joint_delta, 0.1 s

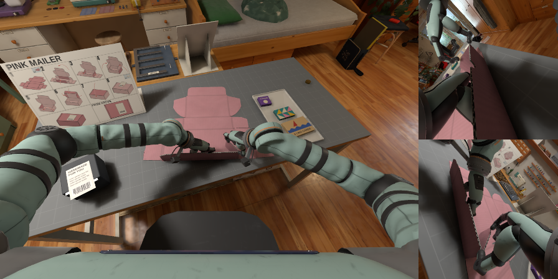R joints 31 42 -51 116 51 -74 50, 404 -92 71, 2 0 -100, 78 62 1, 32, tips 12 9 91, 13 70 91, 5 36 63. L joints 55 37 -82 89 84 -38 -9, 408 31 1, 1 0 -100, -20 98 0, 31, tips 13 -9 91, 13 -69 91, 5 -37 62. Torso joints 349. Base. Head 0 55. Camera 80 0 626, 55 0 -84, 0 -100 0

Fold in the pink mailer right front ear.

R536534519513561512458499t500500499i500501500m500500500 L489494498486497511489503t506502500i499498501m501500500
